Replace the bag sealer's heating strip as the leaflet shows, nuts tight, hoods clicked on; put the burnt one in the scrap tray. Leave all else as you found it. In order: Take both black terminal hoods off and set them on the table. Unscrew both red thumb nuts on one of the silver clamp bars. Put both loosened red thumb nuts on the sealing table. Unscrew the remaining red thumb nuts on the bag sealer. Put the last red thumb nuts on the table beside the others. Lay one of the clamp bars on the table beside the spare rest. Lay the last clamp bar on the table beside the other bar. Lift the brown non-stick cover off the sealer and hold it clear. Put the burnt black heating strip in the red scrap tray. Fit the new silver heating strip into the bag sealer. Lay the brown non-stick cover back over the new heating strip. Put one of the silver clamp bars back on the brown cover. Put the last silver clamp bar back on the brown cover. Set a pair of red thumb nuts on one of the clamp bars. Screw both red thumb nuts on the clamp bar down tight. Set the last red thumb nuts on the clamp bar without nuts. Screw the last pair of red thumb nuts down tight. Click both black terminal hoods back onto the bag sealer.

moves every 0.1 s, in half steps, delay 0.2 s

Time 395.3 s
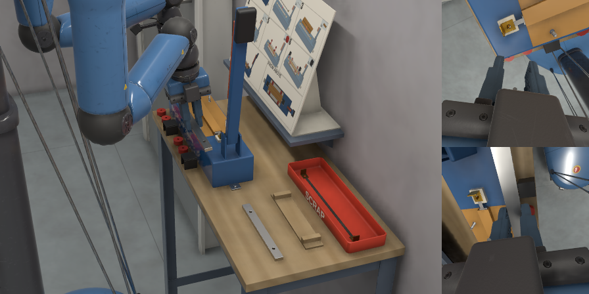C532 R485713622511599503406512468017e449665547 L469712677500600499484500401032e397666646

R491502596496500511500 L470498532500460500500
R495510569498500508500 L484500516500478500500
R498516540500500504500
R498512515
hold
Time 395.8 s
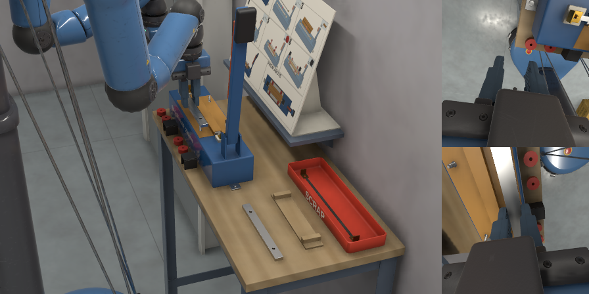C532 R483714647501600500405501468017e457663573 L460711688501600499531499405032e395665644

hold
hold
R500500500
hold
R500504500
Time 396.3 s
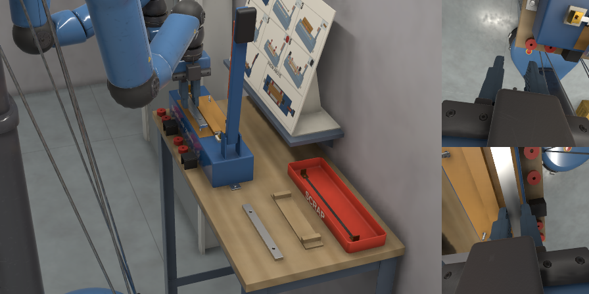C532 R482716650500600500405500468017e458662574 L460711688500600500532500405032e395665644

R500510500
R500516500
R500516500
R500516500
R500516500
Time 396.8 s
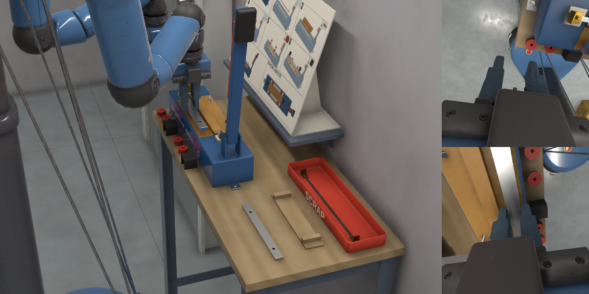C532 R483719650500600500405500468017e458662575 L460711688500600500532500405032e395665644

R500512500
R500506500
hold
hold
R500500500500500500510
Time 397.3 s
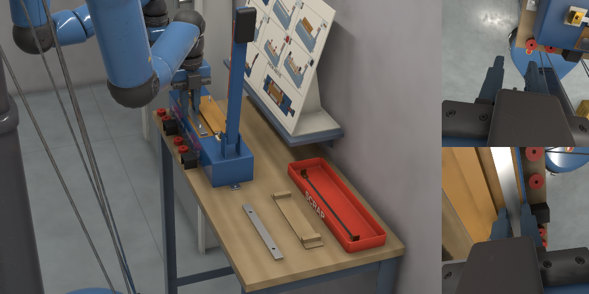C532 R483722651500600500405500468017e458662575 L460711688500600500532500405032e395665644

R500500500500500500504
hold
hold
hold
hold
hold
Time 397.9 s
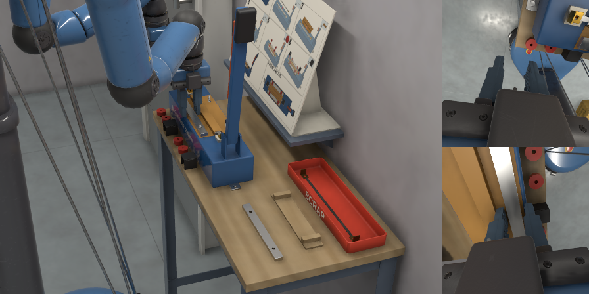C532 R482722651500600500405500468021e458662575 L460711688500600500532500405032e395665644

R500486500
R500474500
R498464499
R500460493500500500509
R502472464502500497500
